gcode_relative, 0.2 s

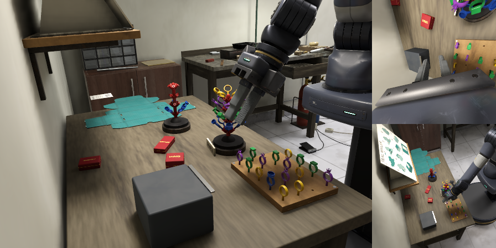R 578 98 945, 53 -10 -84, -84 -16 -52, 27. Base. Camera 917 552 1151, -41 -84 -36, -89 46 -6

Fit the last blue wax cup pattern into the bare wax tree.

G91 G1 X-3.8 Y28.9 Z-13.1 A-12.9 B0.7 C18.8 S27.1
